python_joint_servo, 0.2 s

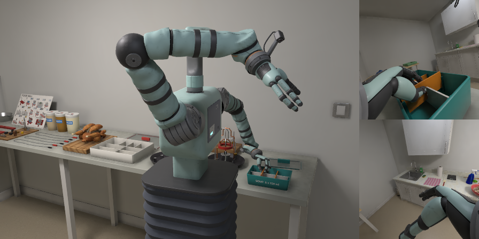R joints 27 145 3 125 -104 84 -57, 361 -364 1489, 74 10 -67, 3 -99 -12, 81, tips 13 -10 103, 18 89 104, 3 90 105. L joints 7 77 -80 61 -126 -89 -94, 208 475 928, 9 -68 -73, -84 34 -42, 0, tips 18 -40 101, 22 -55 105, 4 -46 101. Torso joints 434. Base. Camera 371 -1159 1633, -35 90 -25, 94 35 -2
right.servo_j([0.464, 2.539, 0.054, 2.174, -1.812, 1.471, -0.998])
right.gripper.move(0.081)
right.move_thumb(0.013, -0.010, 0.103)
right.move_index(0.018, 0.089, 0.104)
right.move_middle(0.003, 0.090, 0.105)
left.servo_j([0.130, 1.351, -1.393, 1.062, -2.192, -1.560, -1.648])
left.gripper.move(0.000)
left.move_thumb(0.018, -0.040, 0.101)
left.move_index(0.022, -0.055, 0.105)
left.move_middle(0.004, -0.046, 0.101)
torso.move(0.434)
base.move(0.000, 0.000, 0.000)

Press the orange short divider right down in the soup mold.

right.servo_j([0.459, 2.541, 0.058, 2.172, -1.811, 1.470, -0.997])
left.servo_j([0.130, 1.359, -1.393, 1.076, -2.195, -1.549, -1.654])
left.move_thumb(0.016, -0.049, 0.097)
left.move_index(0.020, -0.052, 0.104)
left.move_middle(0.004, -0.040, 0.098)
